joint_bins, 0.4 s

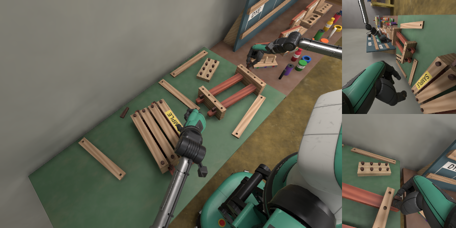R joints 104 95 -98 106 80 -46 37, 514 -445 108, 9 25 -96, 96 -29 2, 0, tips 15 36 124, 17 55 126, 7 45 63, -10 43 56, -22 42 51. L joints 117 71 -96 137 81 -42 -40, 459 95 223, 74 -2 -67, 10 99 9, 20, tips 15 -23 124, 16 -71 126, 6 -44 74, -10 -40 66, -21 -39 59. Torso joints 203. Base. Camera 227 330 828, 42 -32 -85, -68 -73 -6

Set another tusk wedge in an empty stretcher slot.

126 128 127 128 126 131 129 0 130 129 128 128 128 128 128 128 128 128 128 128 128 128 128 128 128 128 128 128 128 128 53 128 128 128 128 128 128 128 128 128 128 128 128 128 128 128 128 128 128 128
